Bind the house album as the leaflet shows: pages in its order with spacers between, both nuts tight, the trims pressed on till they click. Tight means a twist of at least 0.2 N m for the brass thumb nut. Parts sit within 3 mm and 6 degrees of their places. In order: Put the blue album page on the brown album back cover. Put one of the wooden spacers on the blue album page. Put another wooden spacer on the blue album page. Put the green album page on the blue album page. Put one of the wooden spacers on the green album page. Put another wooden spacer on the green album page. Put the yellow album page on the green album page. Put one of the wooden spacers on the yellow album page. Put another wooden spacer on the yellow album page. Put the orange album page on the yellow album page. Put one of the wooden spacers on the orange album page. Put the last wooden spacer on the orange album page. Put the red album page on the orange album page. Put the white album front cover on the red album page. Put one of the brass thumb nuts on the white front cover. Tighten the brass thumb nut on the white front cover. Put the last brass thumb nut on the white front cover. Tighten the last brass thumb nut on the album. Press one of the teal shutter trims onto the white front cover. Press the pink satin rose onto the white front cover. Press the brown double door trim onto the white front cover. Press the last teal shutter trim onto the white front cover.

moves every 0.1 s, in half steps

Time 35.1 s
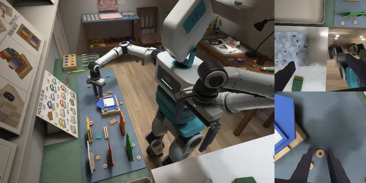C541 R431724490500600500412500548036e480648547 L551630341500600500455500589128e623582344

hold
R500502500
hold
hold
R500500500499500498464
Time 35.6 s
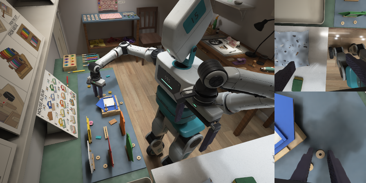C541 R431725490500600500412500548036e480648547 L551630341500600500455500589128e623582344

hold
hold
hold
hold
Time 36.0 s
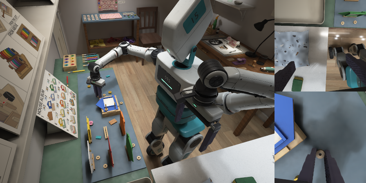C541 R431725490501600500412501548020e480648546 L551630341500600500455500589128e623582344

hold
R500494500
R502484499
R505466496500496500500
R512444486500492500500
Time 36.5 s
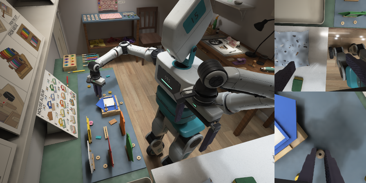C541 R432721490500600500411500547020e480647547 L551630341500600500455500589128e623582344

R524432474500486500500
R535432461500478500500
R546444450502472499500
R553456442501466497500
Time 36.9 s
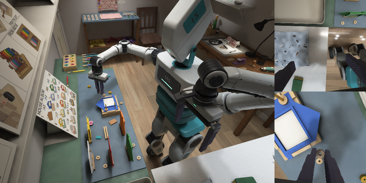C541 R439707482500600500405499532020e479645545 L551630341500600500455500589128e623582344

R556466439499464498500
R556468437499464498500
R556470439500464500500
R556472439500466500500
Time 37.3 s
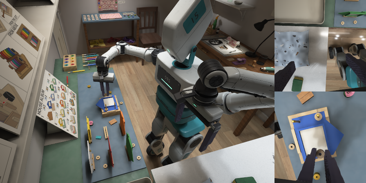C541 R452699468499600500400499504020e474645539 L551630341500600500455500589128e623582344

R557474436499466498500e472492455
R557476436499464498500
R551486446499468498500
R538502457499476498500
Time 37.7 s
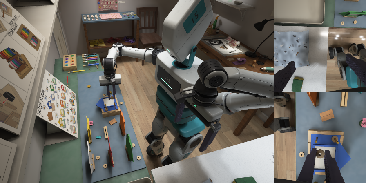C541 R464694455500600500402500478020e468644528 L551630341500600500455500589128e623582344

R525510472499484498500
R512512488
R503508497
hold
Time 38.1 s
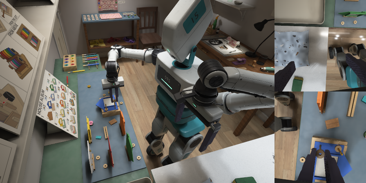C541 R467696451501600500404501471020e467645524 L551630341500600500455500589128e623582344

hold
hold
R500502500501500502500
R500506500
R500510500
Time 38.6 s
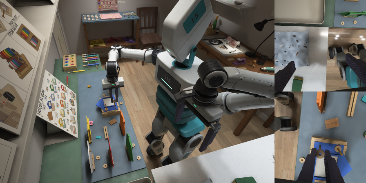C541 R467697451500600500404500472020e466645524 L551630341500600500455500589128e624582344

R501514502
R501514502
R500512500
R500508500
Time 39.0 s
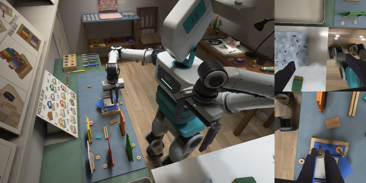C541 R467700451500600500404500472020e467646525 L551630341500600500455500589128e623582344

R500504500
hold
hold
R500508500
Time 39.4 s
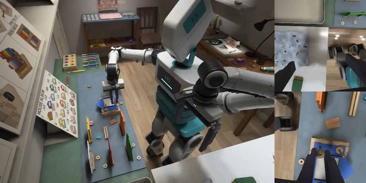C541 R467700451500600500404500472020e467646525 L551630341500600500455500589128e623582344

R500518500
R500532500
R500544500
R500544500499500503500
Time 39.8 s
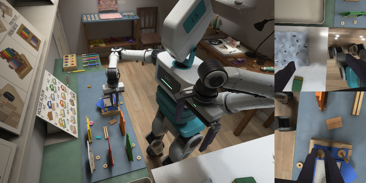C541 R467709451500600500404500471020e467649525 L551630341500600500455500589128e623582344

R500538500
R500524500
R500512500
hold
